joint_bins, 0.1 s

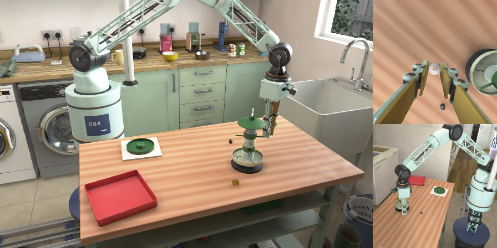R joints -49 54 74 -1 53 18, 648 715 98, 0 -2 -100, 53 -85 1, 28. Torso joints 164. Camera 1646 1 703, -85 28 -44, 31 95 0

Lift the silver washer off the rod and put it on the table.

128 132 128 128 124 128 0 128
